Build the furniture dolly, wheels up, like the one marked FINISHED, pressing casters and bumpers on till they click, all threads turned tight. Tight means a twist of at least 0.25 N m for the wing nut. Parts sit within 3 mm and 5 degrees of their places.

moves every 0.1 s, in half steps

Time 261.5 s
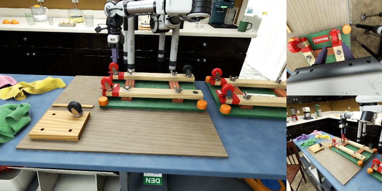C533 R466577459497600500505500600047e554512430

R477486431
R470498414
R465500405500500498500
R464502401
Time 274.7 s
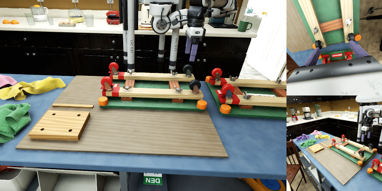C533 R553565436499600500505500600102e614518503

hold
hold
hold
hold
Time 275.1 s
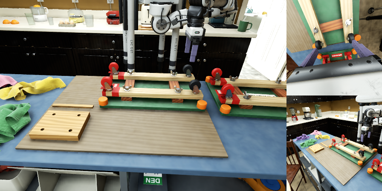C533 R553565436499600500505500600110e614518503

hold
hold
hold
hold
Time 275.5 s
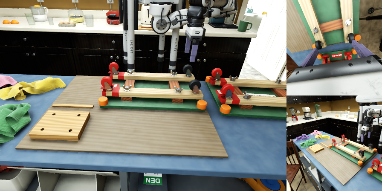C533 R553565436499600500505500600110e614518503

done
